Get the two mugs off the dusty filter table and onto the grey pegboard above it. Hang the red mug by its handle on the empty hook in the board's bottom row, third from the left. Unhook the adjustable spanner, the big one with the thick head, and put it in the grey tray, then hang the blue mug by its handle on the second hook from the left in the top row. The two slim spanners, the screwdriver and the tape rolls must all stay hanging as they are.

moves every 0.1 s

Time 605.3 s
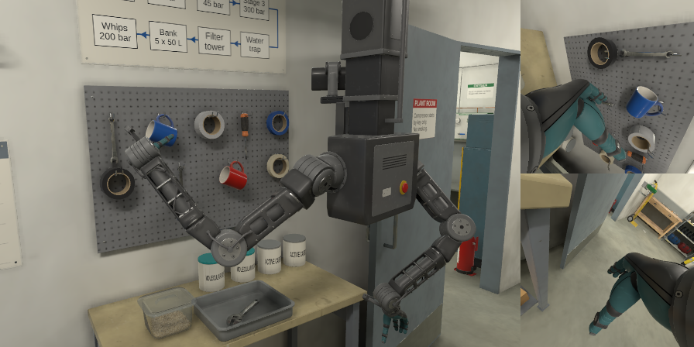C509 R622710590494600501571504570096t515488623i521606624m504606625r487607622e676604584 L418528571536473589558431456096t515512623i521395624m504394625r488393621e476592510

hold
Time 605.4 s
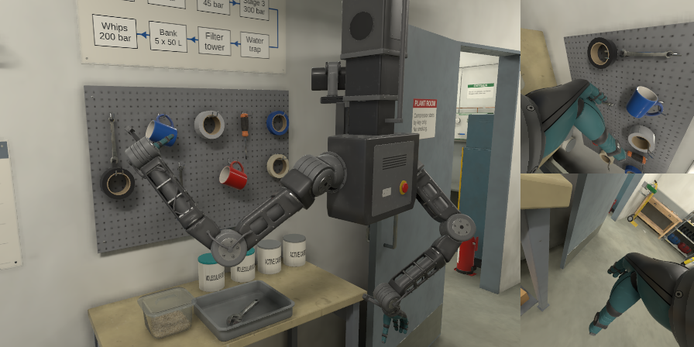C509 R622710590494600501571504570096t515488623i521606624m504606625r487607622e676604584 L418528571536473589558431456096t515512623i521395624m504394625r488393621e476592510

done
